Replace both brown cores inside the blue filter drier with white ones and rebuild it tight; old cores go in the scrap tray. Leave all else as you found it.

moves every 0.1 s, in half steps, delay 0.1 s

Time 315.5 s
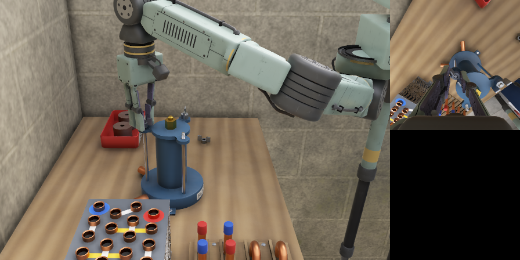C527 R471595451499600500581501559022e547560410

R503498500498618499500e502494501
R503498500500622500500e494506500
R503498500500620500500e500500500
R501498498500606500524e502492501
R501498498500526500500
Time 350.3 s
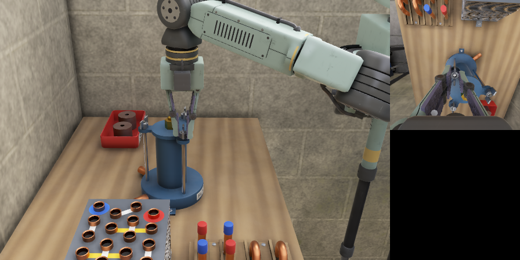C527 R493594439500600499400500497015e570555398

R503506500
R504506498
R503506497501502498500
R501506496
hold
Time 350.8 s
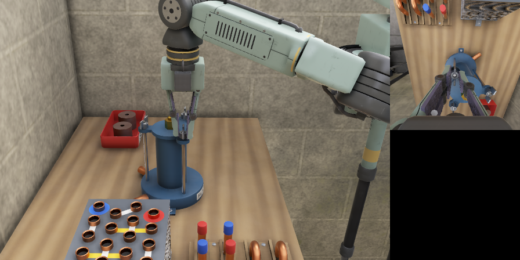C527 R493594439499600500400499498015e571556398

R504508498
R505508497
R507506495
hold
R509508492
R500500500500500500500
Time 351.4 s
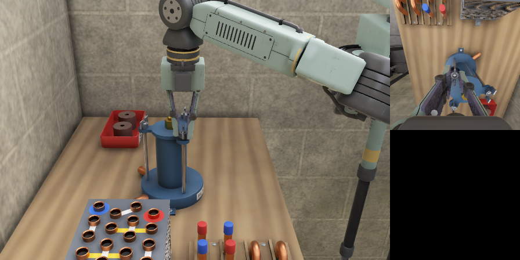C527 R493594439499600501400499498015e571556398

hold
hold
R501500498
hold
R501498498500512500500
R501498498498554499500
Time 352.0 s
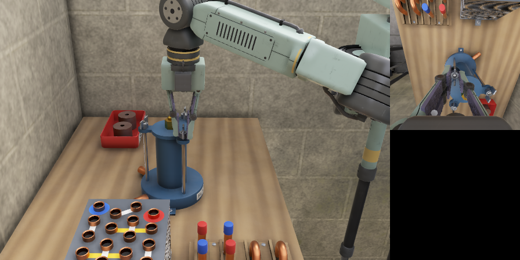C527 R493594439499600501400499499015e571556398

R501498498498600499500e485526496
R501498498498622499500e493508499
R501498498498626499500e494504500
R501498498498628499500e497494503
R500500497498630499510e496502502
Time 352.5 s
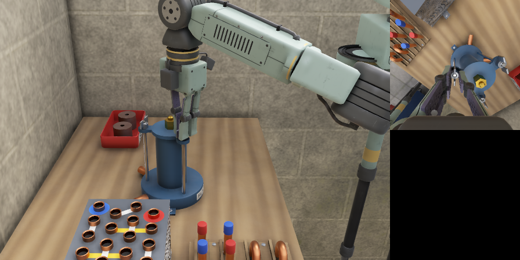C527 R493594439500600501437499578015e569560397

R500500497497626500506e500492503
R501500498498626499500e497502500
R502500501500622500500e502494501
R500502503500622500500e498504499
R500500503500624500500e502494501
